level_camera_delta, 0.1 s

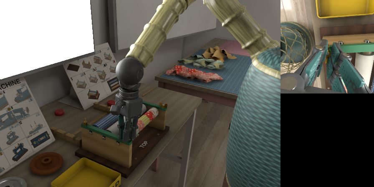R -22 498 753, 0 100 -1, -64 0 77, 10. Base. Camera 1394, 2 41 91, 100 -4 0

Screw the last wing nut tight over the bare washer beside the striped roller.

R501501499501558499497
